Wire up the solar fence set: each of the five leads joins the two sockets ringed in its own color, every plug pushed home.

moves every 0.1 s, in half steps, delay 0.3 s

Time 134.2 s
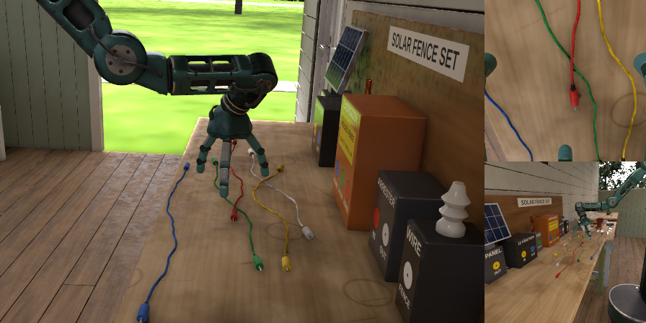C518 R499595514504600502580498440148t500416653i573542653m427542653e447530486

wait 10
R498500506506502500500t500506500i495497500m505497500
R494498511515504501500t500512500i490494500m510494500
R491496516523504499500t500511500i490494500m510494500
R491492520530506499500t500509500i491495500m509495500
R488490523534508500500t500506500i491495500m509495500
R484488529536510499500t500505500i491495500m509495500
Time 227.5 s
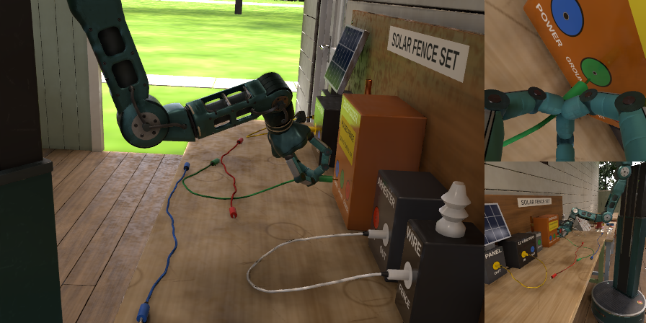C518 R548597522564577499537468413001t500490637i504502634m490506637e455559487

hold
hold
R506500501499498496500
R514500500500496493500
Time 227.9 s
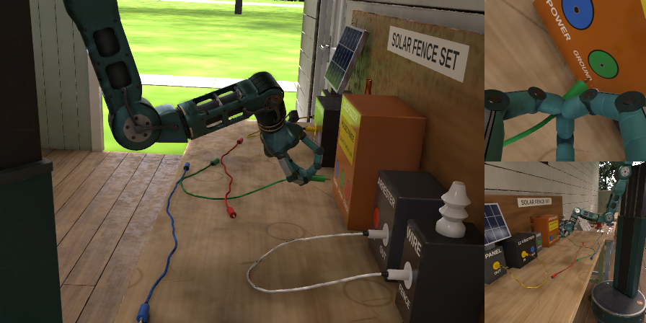C518 R544597522564577499537468413001t500490638i504502634m490506637e452560486

R519502499502496492500
R520500501502496492500
R517500500
R516498499
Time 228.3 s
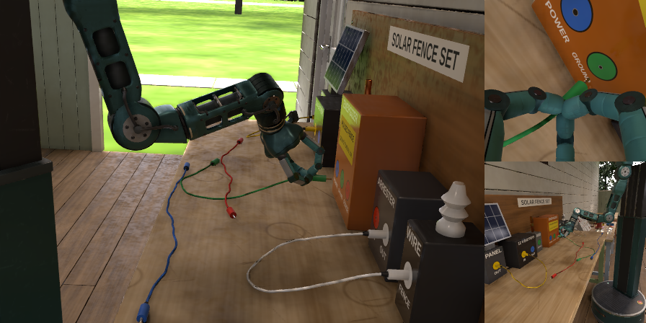C518 R545597522566575500538467413001t500490638i504502634m490506637e452560486

R514500500499500498500
R513500501
R514500500
R516500499
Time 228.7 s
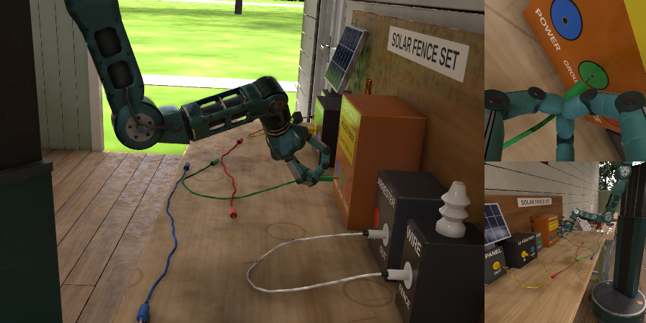C518 R549596522569573502538466414001t500490638i504502634m490506637e454559486

hold
Rt500516488i487492488m517490484
Rt500517486i485491486m519489481
Rt500519485i483490484m521488479
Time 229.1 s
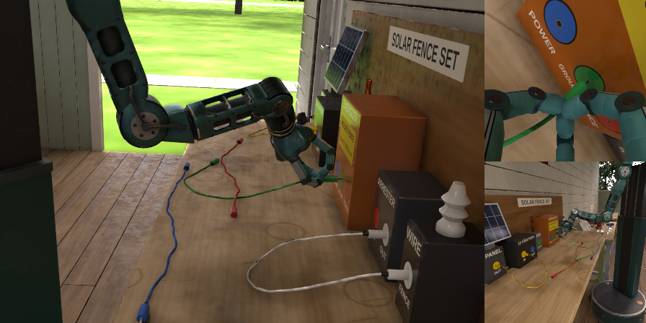C518 R552597522569573501538466414001t500490637i504502634m490506637e456559487

R509498499
R513498498
R519498499
R520500501
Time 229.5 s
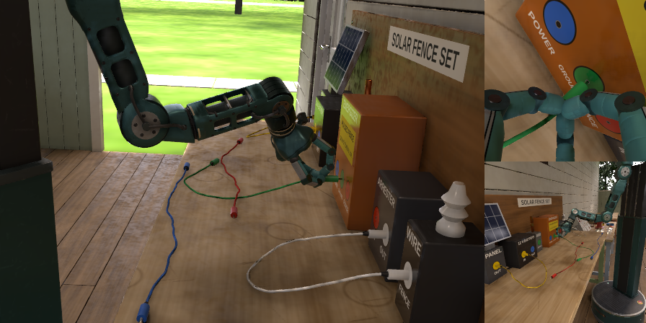C518 R552597522569573501538466414001t500490637i504502634m490506637e457559487

R523496499
R528494498
R531496499
R529498500
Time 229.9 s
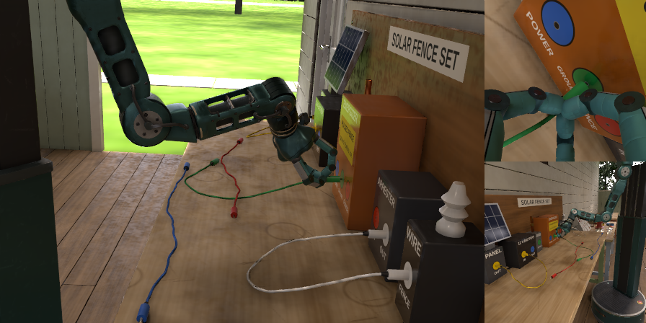C518 R553597522568573501538466414001t500490637i504502634m490506637e458558487

hold
hold
R510500500
R503500501500500500500t500519485
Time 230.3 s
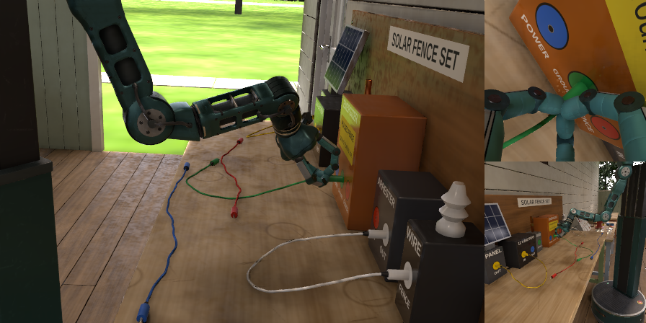C518 R554597522568573501538466414001t500490637i504502633m490506637e460557487

R500502500t500514489i489494490m516491485
Rt500503495i500500498m506497494
Rt500496498i509505502m498501498
Rt500495499i509505503m496502499
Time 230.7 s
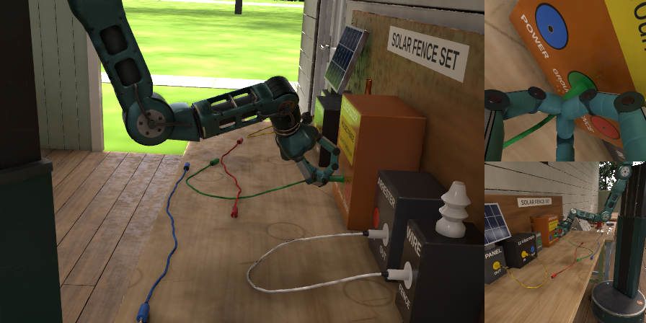C518 R554596522568573501538466414001t500490638i504502634m490506637e459558487

Rt500494500i509505504m496503500
R500500500t500497501i506504503
Rm499501500
Rt500498500i503502500m498501500
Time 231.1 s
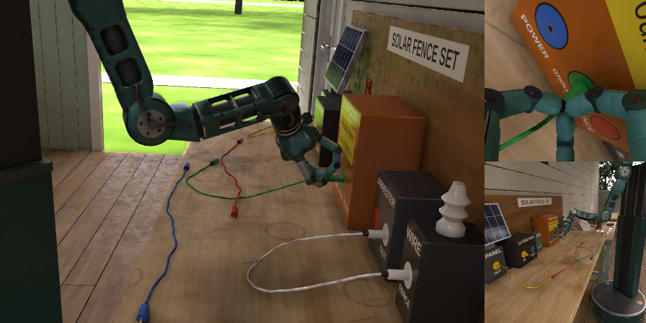C518 R554597522568573501538466414009t500486636i510506634m488507636e459558487

R496498501t500493500i506504500m494504500
R491496501
R487488502
R482478502
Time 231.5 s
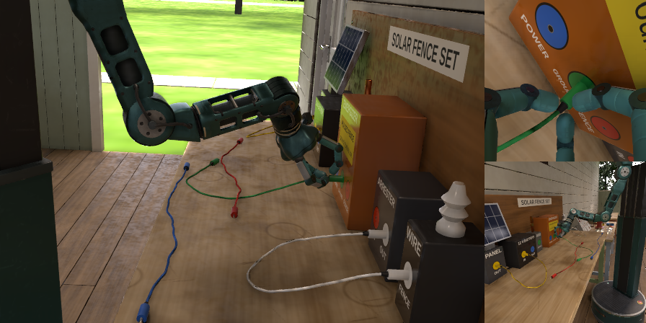C518 R554597522568573501538466414018t500483636i515509637m486508636e459558487

R471462500
R462452494500504500500
R459458479499516498500
R465472463498528497500
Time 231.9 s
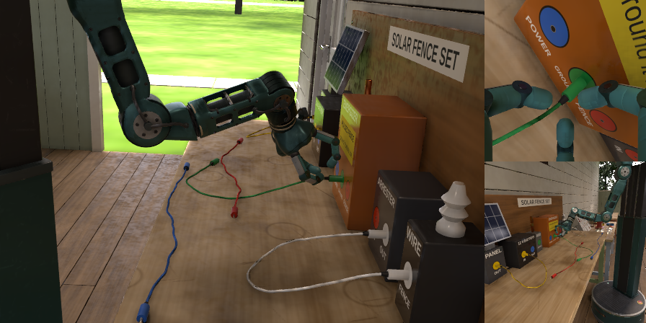C518 R551593522568573501538466414030t500477637i520512637m480511636e457558487

R474488455496534498500
R480498453496536498500
R484504451496538498500
R484506451499538498500
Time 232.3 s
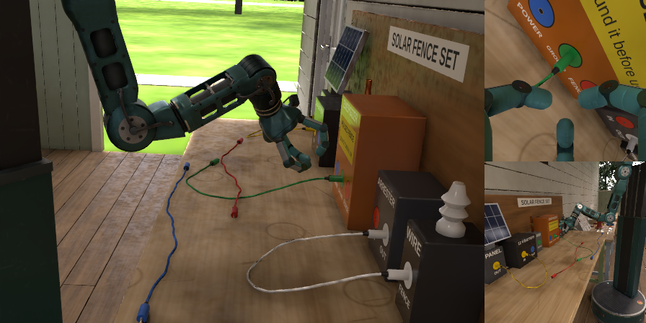C518 R543585517569572491526465410030t500477637i520512637m480511636e450560486

R484506451499538498500
R482506449499538498500
R481508450497538499500
R481506450497538499500
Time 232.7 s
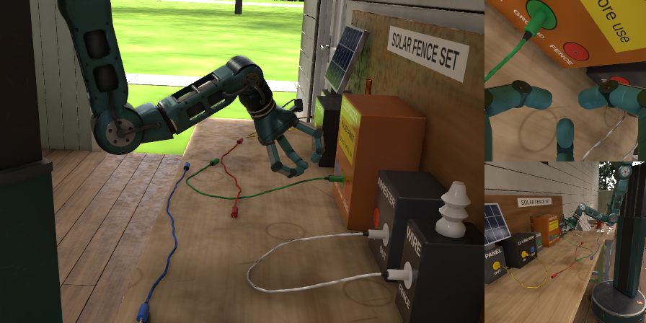C518 R540586506565571472500463407030t500477637i520512637m480511636e445562484

R480506453499536498500
R479508451500536500500
R479508451500538500500
R479508451499538498500
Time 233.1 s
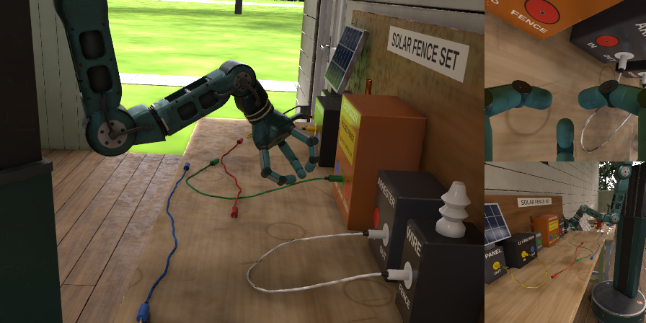C518 R535587494555570454474462411030t500477637i520512637m480511636e441562483

R477508452499538498500
R477508452500538500500
R479508454500536500500
R479508454500536500500
